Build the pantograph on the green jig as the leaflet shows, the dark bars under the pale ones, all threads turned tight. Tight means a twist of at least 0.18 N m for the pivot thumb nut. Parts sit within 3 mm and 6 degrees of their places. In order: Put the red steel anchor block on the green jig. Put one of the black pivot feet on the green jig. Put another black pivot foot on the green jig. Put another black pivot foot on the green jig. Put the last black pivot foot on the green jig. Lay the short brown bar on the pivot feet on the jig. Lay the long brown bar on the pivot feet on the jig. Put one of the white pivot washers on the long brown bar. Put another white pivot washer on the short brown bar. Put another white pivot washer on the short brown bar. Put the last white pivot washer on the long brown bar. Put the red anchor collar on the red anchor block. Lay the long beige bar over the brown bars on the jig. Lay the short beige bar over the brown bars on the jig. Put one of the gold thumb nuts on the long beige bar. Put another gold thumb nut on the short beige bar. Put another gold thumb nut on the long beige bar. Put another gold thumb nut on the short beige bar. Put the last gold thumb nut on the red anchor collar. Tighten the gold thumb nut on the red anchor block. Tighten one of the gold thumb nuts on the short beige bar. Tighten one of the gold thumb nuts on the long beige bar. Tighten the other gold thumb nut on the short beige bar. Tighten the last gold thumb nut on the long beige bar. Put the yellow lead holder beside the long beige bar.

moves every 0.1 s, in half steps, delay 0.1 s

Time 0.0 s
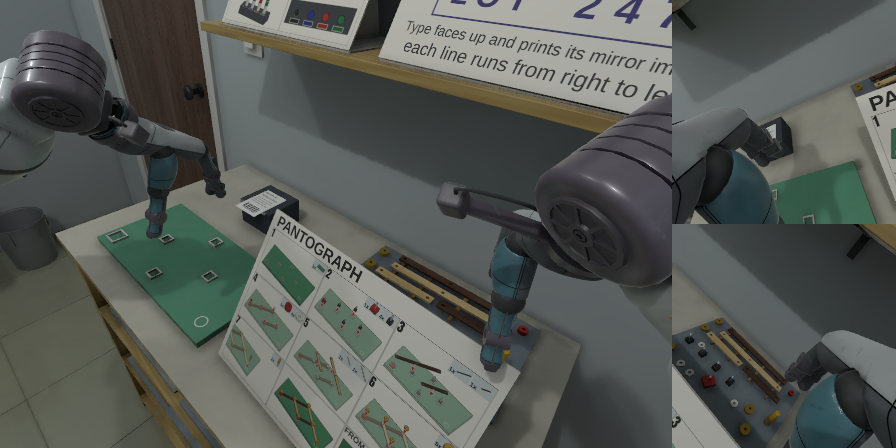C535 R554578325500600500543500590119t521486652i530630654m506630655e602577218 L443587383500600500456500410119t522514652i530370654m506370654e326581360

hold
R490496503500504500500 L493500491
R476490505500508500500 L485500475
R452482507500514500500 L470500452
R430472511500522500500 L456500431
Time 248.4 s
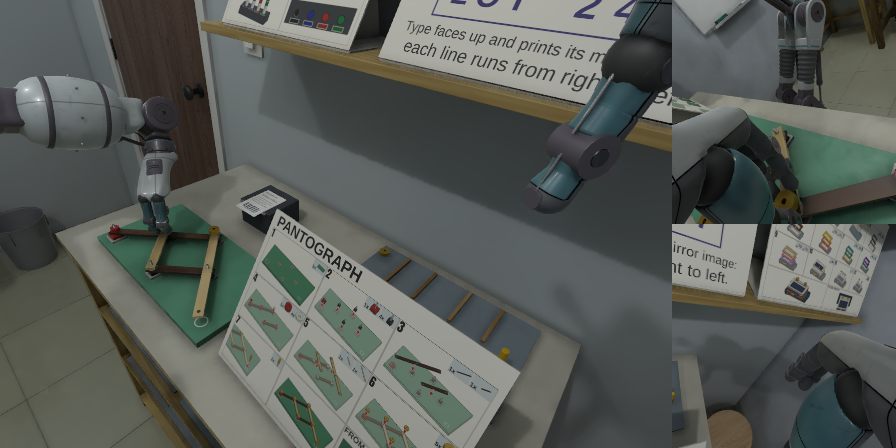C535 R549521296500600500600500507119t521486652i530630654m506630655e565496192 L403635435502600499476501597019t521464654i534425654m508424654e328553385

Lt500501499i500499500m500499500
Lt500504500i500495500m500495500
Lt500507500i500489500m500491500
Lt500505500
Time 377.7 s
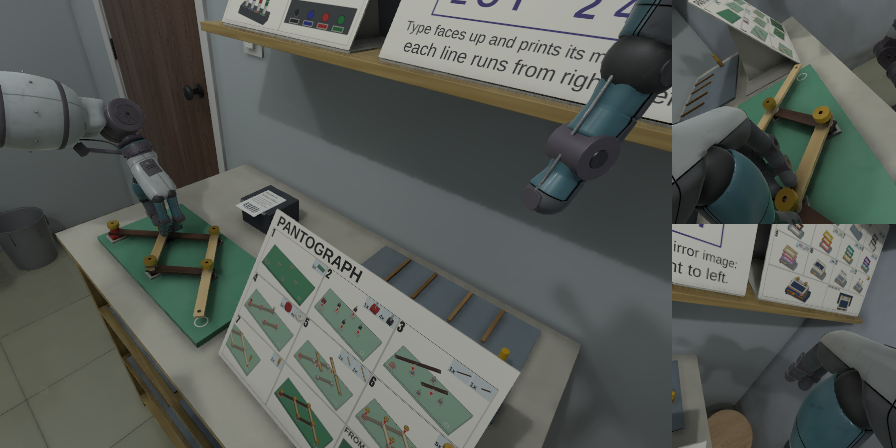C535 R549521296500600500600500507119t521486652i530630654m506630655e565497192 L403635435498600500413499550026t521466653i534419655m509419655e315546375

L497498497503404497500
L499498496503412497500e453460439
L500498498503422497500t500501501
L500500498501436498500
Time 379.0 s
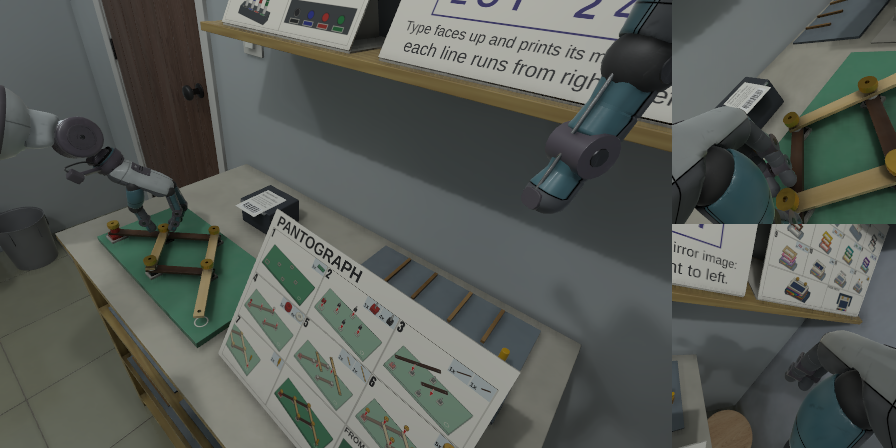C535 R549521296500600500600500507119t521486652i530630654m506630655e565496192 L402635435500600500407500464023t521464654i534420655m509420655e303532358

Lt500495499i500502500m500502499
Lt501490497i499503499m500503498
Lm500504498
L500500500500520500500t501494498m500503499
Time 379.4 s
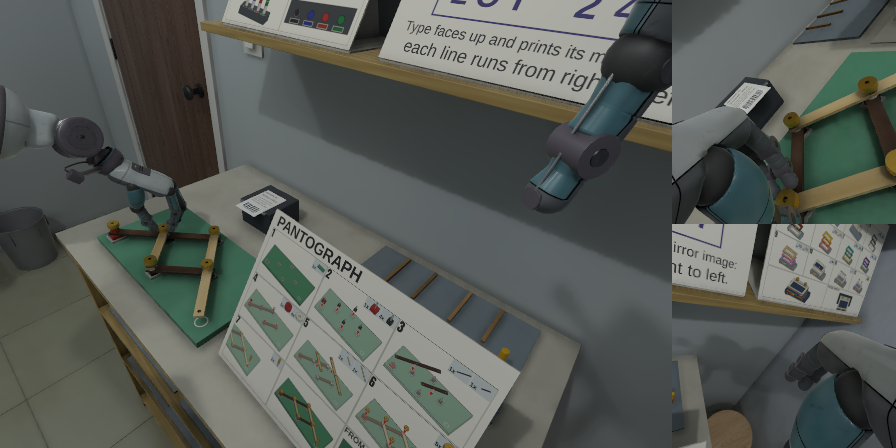C535 R549521296500600500600500507119t521486652i530630654m506630655e565496192 L402635435500600500407500464017t522460654i534422655m509422655e303532358

L500500502500548500500
L500500502500568500500t500493498
L500502502500582500500t500491497i499504498m500504498
L500502502498596500500
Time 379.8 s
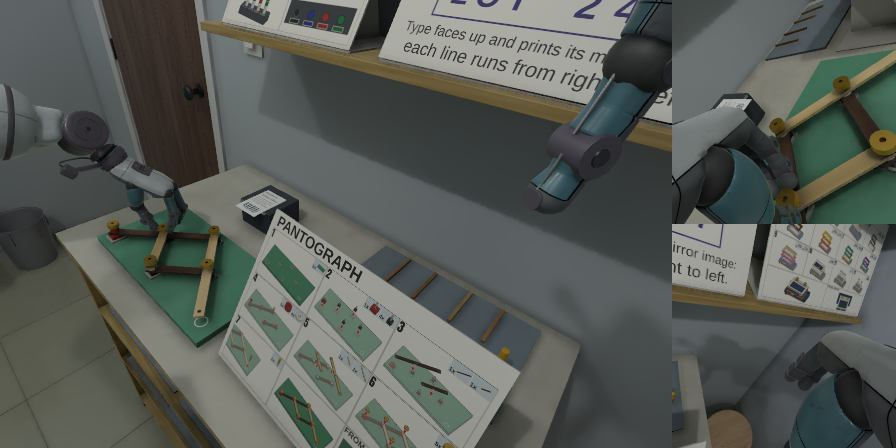C535 R549521296500600500600500507119t521486652i530630654m506630655e565496192 L402635435500600501400500492017t522460653i534422655m509423655e304539361

L502500501498604500500t500490497i499505498m500505498
L503500503499606502500t500488497i499506499
L502500501499604502500m500506498
L502500501497604503500
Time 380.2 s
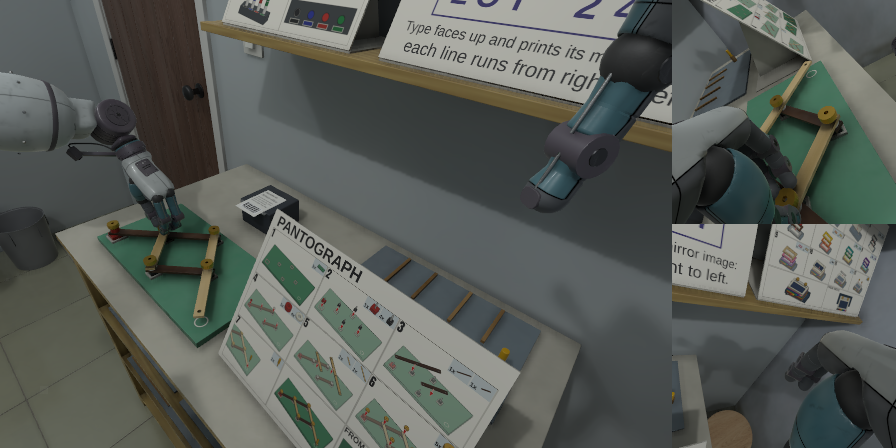C535 R549521296500600499600500507119t521486652i530630654m506630655e565496192 L402635435502600502419500558017t522460653i533422654m509423654e314545374

L502500500499606504500
L502502500499606504500
L502502500499604504500m499505498
L502502500499602504500t500489497i500505498
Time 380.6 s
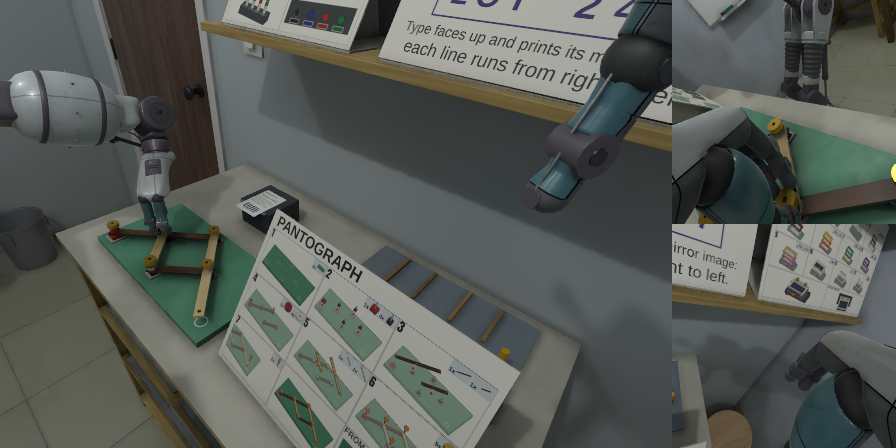C535 R549521296500600499600500507119t521486652i530630654m506630655e565496192 L403635435502600501480500598016t522460653i533422655m509423654e328548386

L502502500501572504500m500504498
L502500500501532504500
L500500498t500488496m500504498
Lm500505498
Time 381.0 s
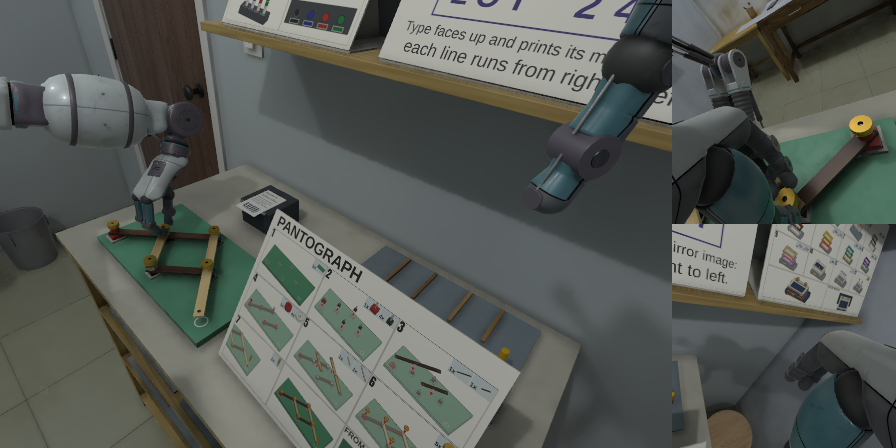C535 R549521296500600499600500507119t521486652i530630654m506630655e565496193 L403635436502600500529499596016t522460653i534422654m509423654e335550390

Lt500489497
L500500500500490502500t500495499i500502499m500502499
L498500500500474500500t500500501i500499500m500499500
L498500500498446500500t500501500
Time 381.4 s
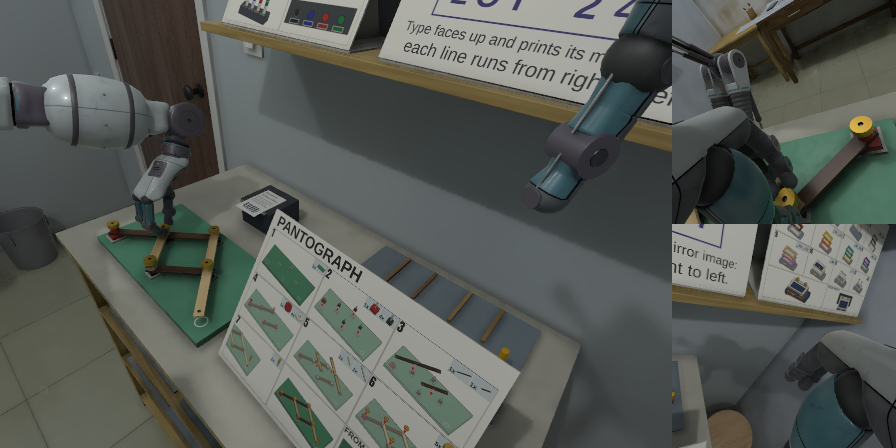C535 R549521296500600499600500507119t521486652i530630654m506630655e565496192 L403635435501600500527499596017t522460653i534422654m509423654e336550391

L498502499496420499500i500499500m500499500
Re500500502 L496502501496404499500t501501499i500499500m500499500e452494468
L494500501495400497500t501502500i500497500m500497500
L496498501495396495500t501503500i500497500m500496500
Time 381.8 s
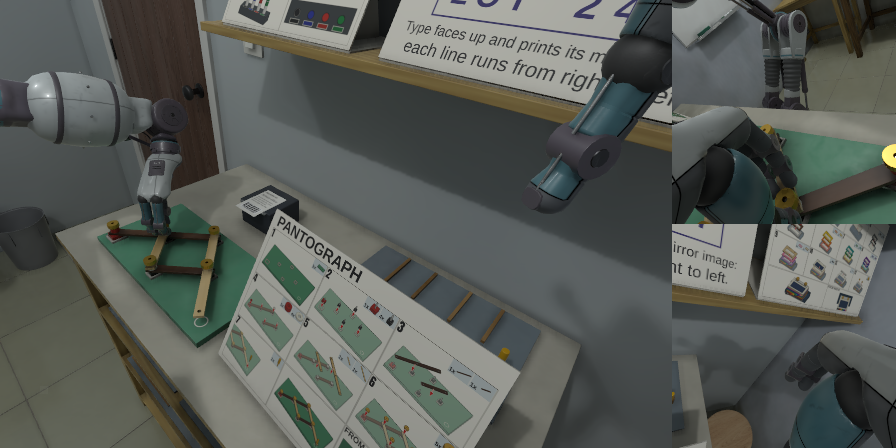C535 R549521296500600500600500507119t521486652i530630654m506630655e565496192 L403636435500600499479501598021t522463653i534421654m509421654e330549387

L493500497497396495500t500504500m500497500
L495500497498400492500e420484428
L495500497498400492500
L497500497500398492500t499500500
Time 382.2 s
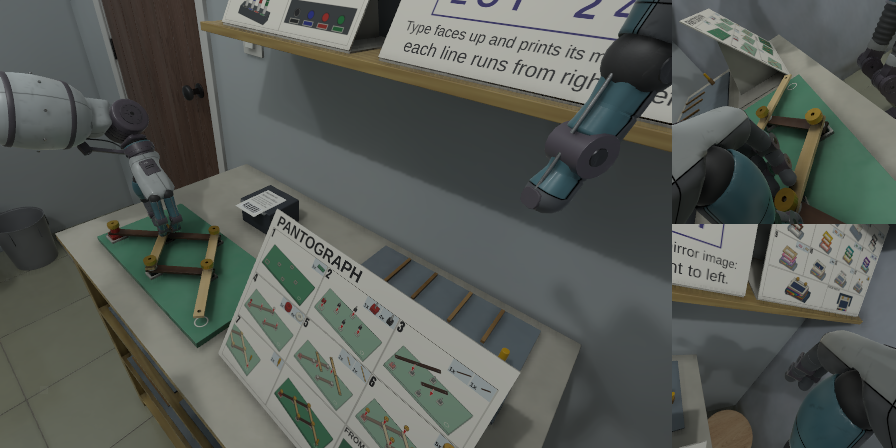C535 R549521296500600500600500507119t521486652i530630654m506630655e565496193 L402636435502600497425504566027t522466653i534418654m509418654e316546375

L497498497500402492500e429470416
L497496497502432491500
L500496498503470493500
L500500500501492498500
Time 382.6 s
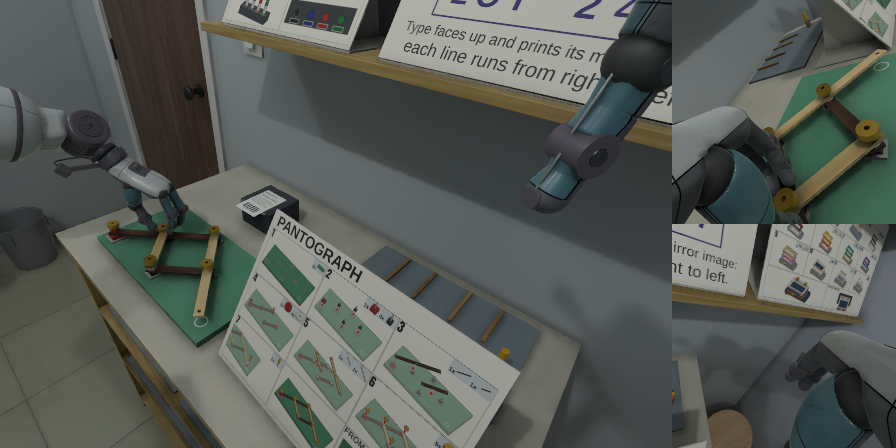C535 R549521296500600500600500507119t521486652i530630654m506630655e565497193 L402636435508600500400508500028t521467653i534418654m509418654e304541361

hold
L500502502
hold
hold
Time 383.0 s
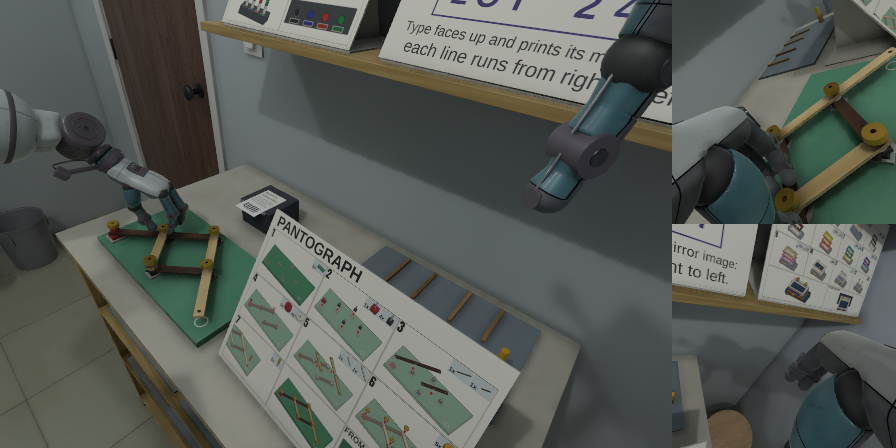C535 R549521296500600499600500507119t521486652i530630654m506630655e565496193 L402636435509600500400509496028t521467653i534418654m509418654e303540360

Lt500497500i500501500m500502500
Lt500494500i500504500m500506500
Lt500495500i500508500m500509500
Lt500496500i500508500m500504500
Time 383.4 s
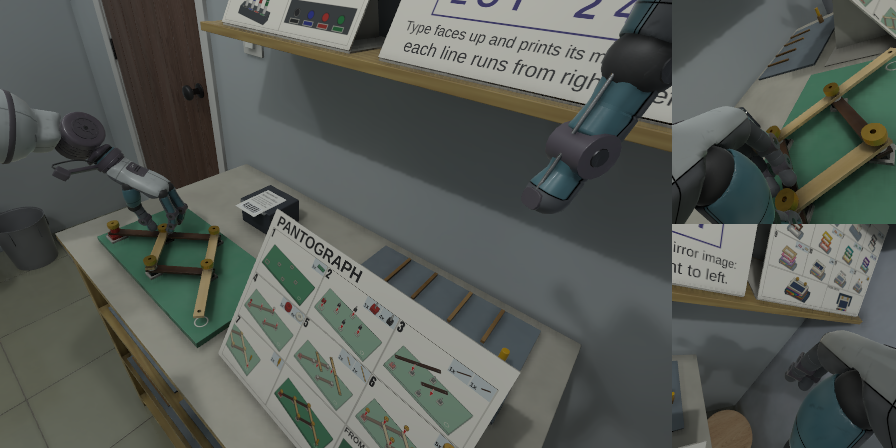C535 R549521296500600500600500507119t521486652i530630654m506630655e565496193 L402635435509600500400509497023t521464653i534420654m509420654e303540360

Lt500501500i499504501m500499500
Lt501490497i499501499m500504498
Lt502480494i498506497m499510496
hold
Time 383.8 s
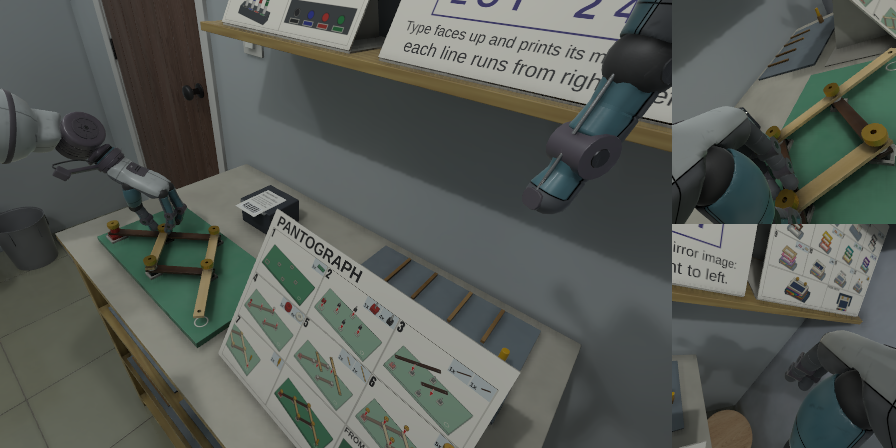C535 R549521296500600500600500507119t521486652i530630654m506630655e565496193 L402635435509600501400509497017t521461653i534424655m509423654e303540360

L500500500500514500500t502479494i498509497m499511496
L500500502500546500500t502480493
L503502503500576500500
L503502505498588500500t502479492i499511496m500511495
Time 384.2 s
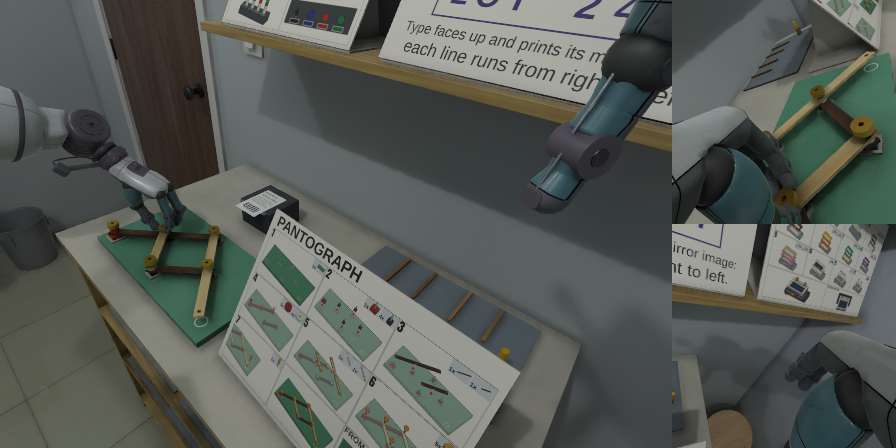C535 R549521296500600500600500507119t521486652i530630654m506630655e565496193 L402636435509600499402509517015t522459653i533423654m508424654e305542363

L503500505499592502500t501475491i498513496m500512495
L505500503499592502500t501473490i498514495m500513494
L504500501499592502500t500472489i498515495
L506500501499590502500
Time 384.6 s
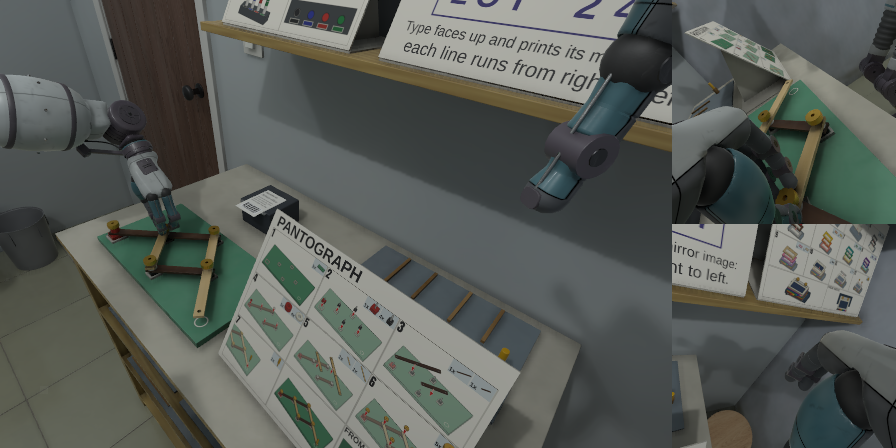C535 R549521296500600499600500507119t521486652i530630654m506630655e565496193 L402636436508600494432509573014t524459652i534423654m508426654e318547377

L506500501499578504500
L504500499499546504500
hold
Lt497472489
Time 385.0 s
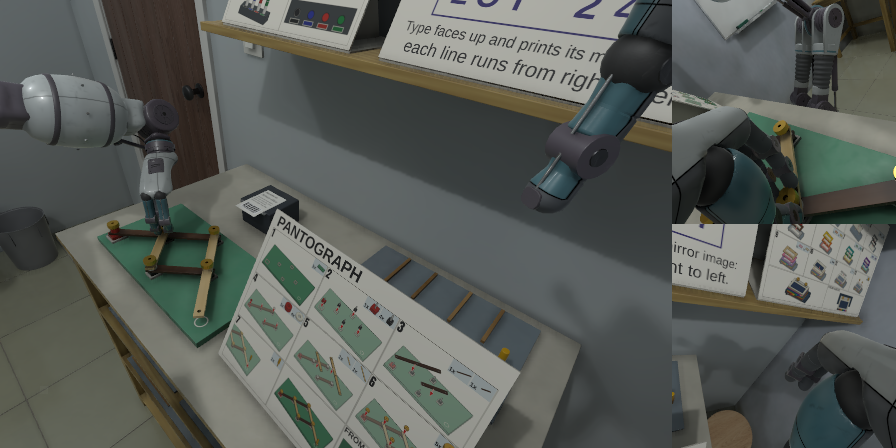C535 R549521296500600499600500507119t521486652i530630654m506630655e565496193 L403636436504600492469509595014t526459652i534423654m508426653e330550387

hold
L500500500500496500500t497483494i498509497m500507497
L500500500500482500500t500497499i500502499m500501499
L498500499500462500500t500501500i500499500m500499500
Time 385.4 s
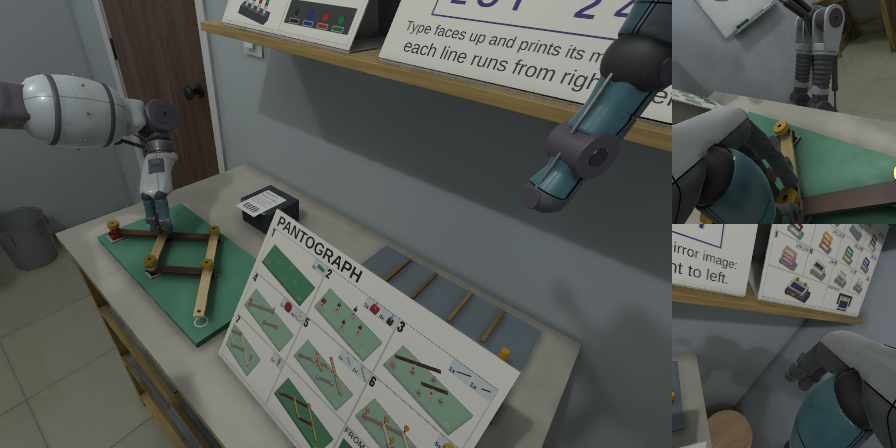C535 R549521296500600499600500507119t521486652i530630654m506630655e565496193 L403636436503600492467509594014t525459653i534423654m508426654e331550387

L495500497500434500500e443494460
L495500497502414500500t500500499i500499500
L495500497501404498500t501500500i500499500m500499500
L495500495501400498500t501502500i500496500m500496500
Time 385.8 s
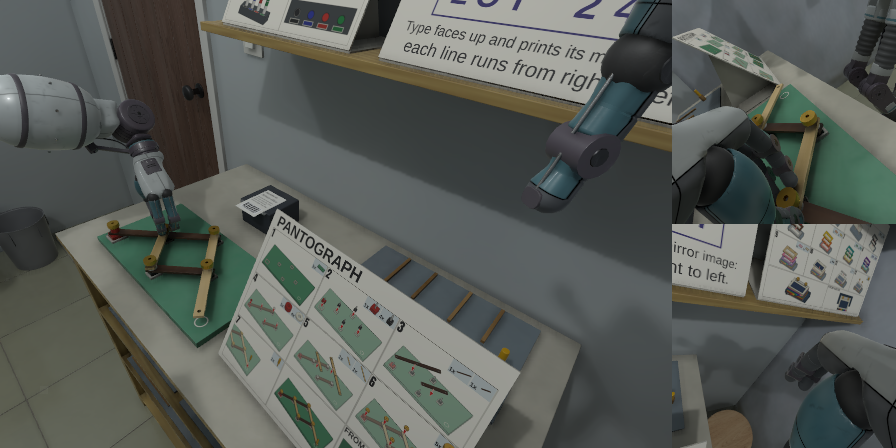C535 R549521296500600500600500507119t521486652i530630654m506630655e565496193 L403636436505600494427508568019t525462653i535421654m508425654e321548380

L495498495501400498500t501503500m500495500e419478414
L497496495501416496500t501503500i500498500
L499496496501452496500t499502500m500497500
Lt497501500
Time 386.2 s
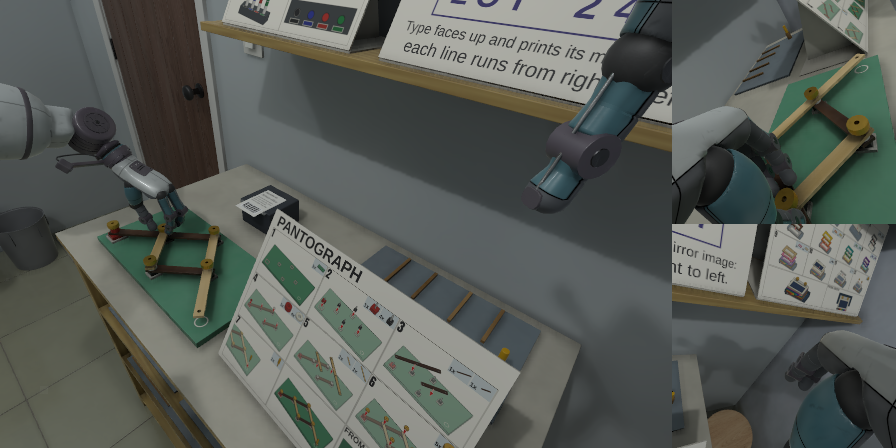C535 R549521296500600500600500507119t521486652i530630654m506630655e565496193 L402635435508600498401508512026t526465653i535418654m508420654e306543365

L500502502501498498500i499500500m501498500
Lt497501500
L500500500t498499500i499502500m501502500
Lt499495500i500506500m500506500
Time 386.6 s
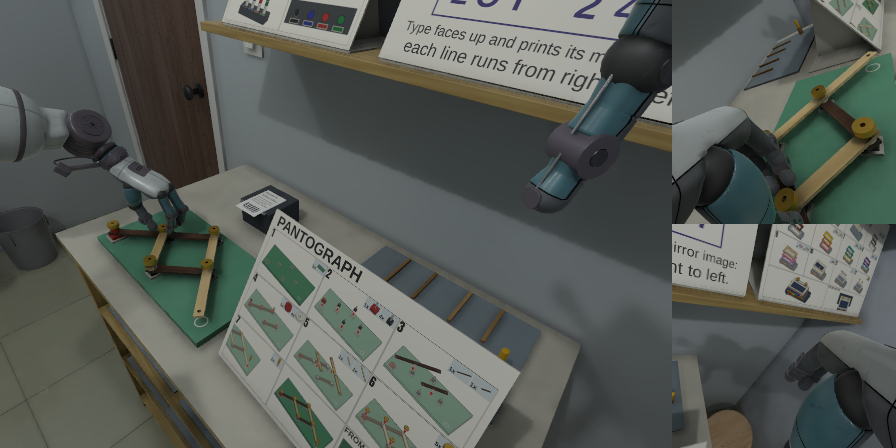C535 R549521296500600499600500507119t521486652i530630654m506630655e565496193 L402636435509600499401509509028t523466653i534418654m509418654e304543363

Lt499492500i500509500m500509500
Lt500492500i500505500m500504500
Lt500499500i500501500m500501500
Lt501488496i499506498m499506497
Lt502476492i498512496m499511495
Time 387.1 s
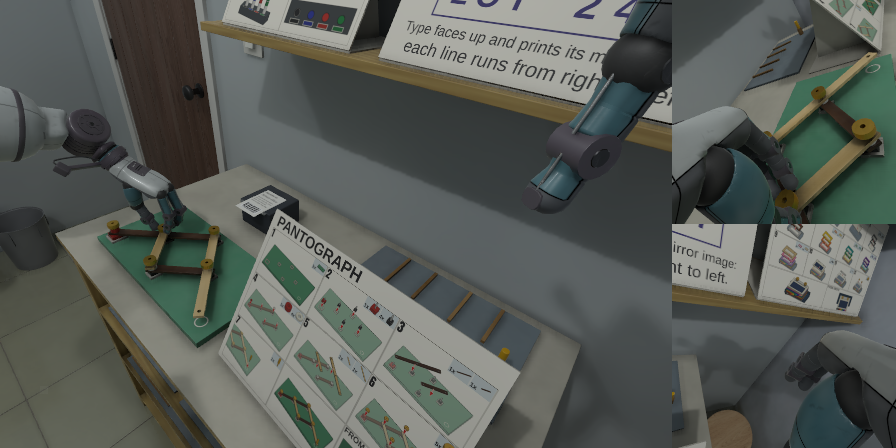C535 R549521296500600500600500507119t521486652i530630654m506630655e565496193 L402635435509600499401509509018t522462653i534423655m509423655e304543363

Lt502480493i498510496m499510496
L500500502500512500500t502479493i498511496m500511496
L501502504500546500500
L503502503500576500500t502479493i498512496m500512495
L503502505500588500500t501475491i498514496m499512495
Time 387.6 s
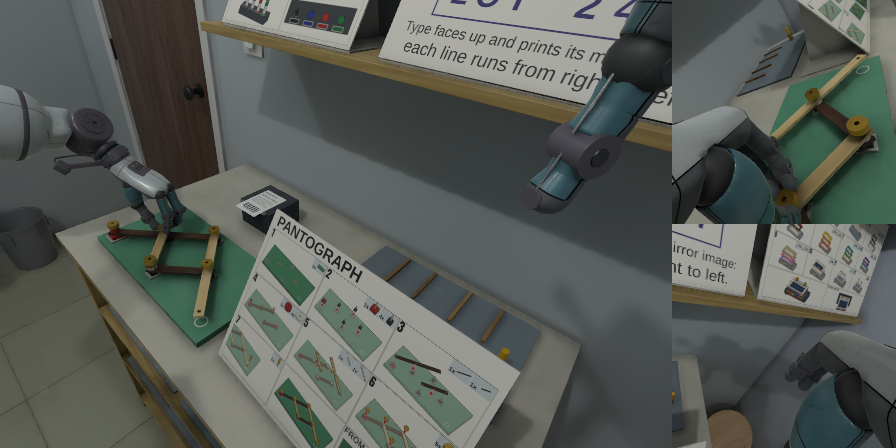C535 R549521296500600500600500507119t521486652i530630654m506630655e565496193 L402635435509600499403509522015t523460653i534424654m509424654e307544365

L503502503499592502500t498472490i498515495m499512495
L504502501499592502500t496471489i497517494m500512495
L504502501499592502500
L506502501501592504500t494473489i497516494m500511495
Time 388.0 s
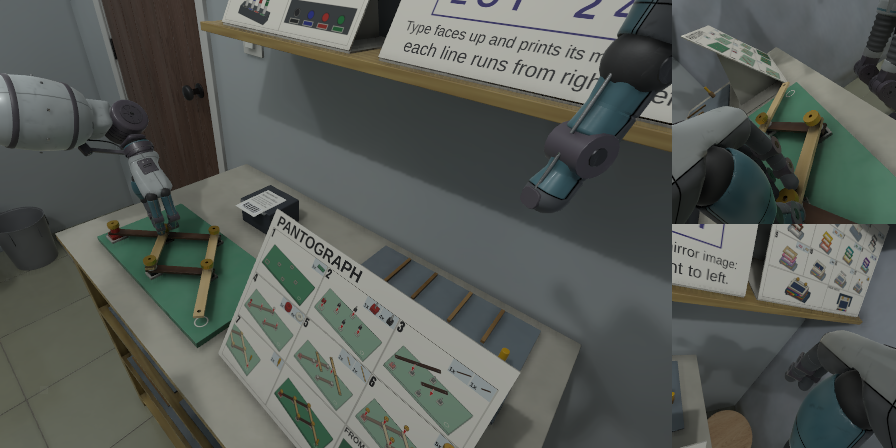C535 R549521296500600499600500507119t521486652i530630654m506630655e565496193 L402636436508600494435509575012t528459653i535424655m508427653e321548380

L504502499499580504500t493474489m500510495
L502502500499548504500t491475490i497516494m500509496
hold
Lt491476491m501506498
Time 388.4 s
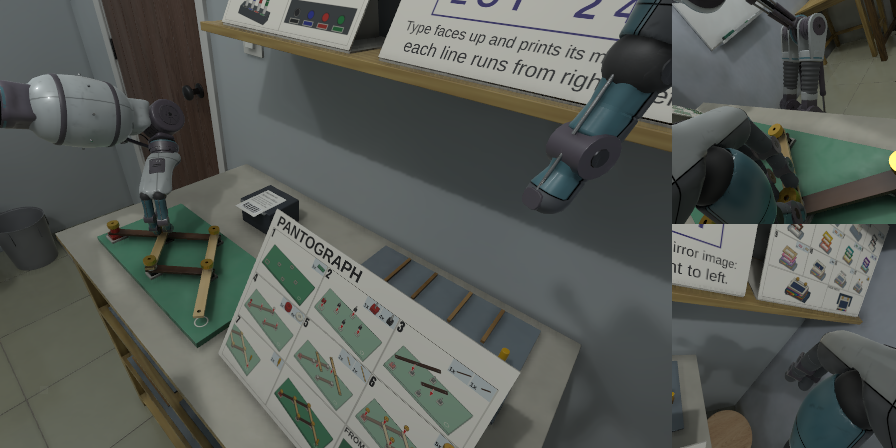C535 R549521296500600499600500507119t521486652i530630654m506630655e565496193 L403636436503600492480509598012t528459652i535423655m508429652e333550389

hold
L498502499500496500500t494485495i498510497m500503499
L498502499500484500500t499497499i500502499m500501499
L496502499500464500500t501500500i500499500m500499500
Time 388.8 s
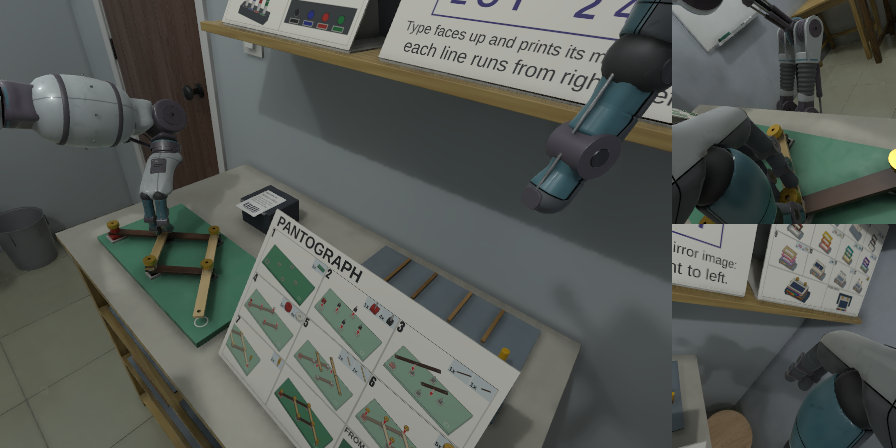C535 R549521296500600500600500507119t521486652i530630654m506630655e565496192 L403636436503600492479509597013t528459653i534422655m508429653e333550389

L493502497500436500500t501500500e449494465
Re498496499 L493500497500414500500t500500499i500499500m500499500
L493500496500404498500i500499500e417490433
L493498496501402498500t501502499i500496500m499497499
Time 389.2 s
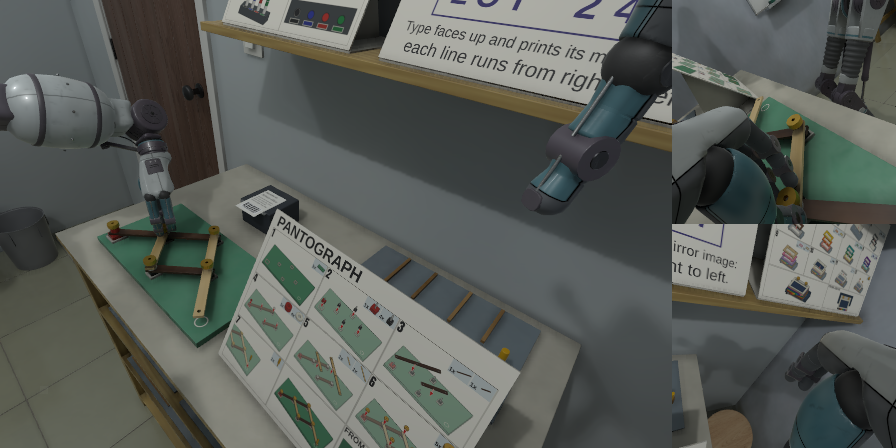C535 R549522296500600499600500507119t521486652i530630654m506630655e565497193 L403636436504600493442508581018t528462653i535421655m508426653e324548382

L493500496501402498500t498505500i499496500m500492500
L495500495501402498500t495506501m501491501
L497498495501402498500t495503501
L499498494501416496500t496500501m501498501
